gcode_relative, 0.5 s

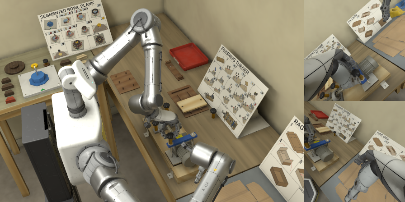R 477 -266 247, -22 12 -97, 89 43 -15, 104, tips 9 -10 133, 25 112 135, 6 113 135, -11 113 131. L 407 -2 211, 0 -1 -100, -100 1 0, 21, tips 15 -31 134, 26 -67 136, 8 -70 135, -11 -47 60. Base. Camera 127 -1173 1492, 14 73 -66, 96 -26 -9

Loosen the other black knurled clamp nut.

T1 G91 G1 X-0.1 Y-0.1 Z0.0
T2 G91 G1 X0.2 Y0.3 Z0.2 A0.5 B-0.1 C4.8 S6.5
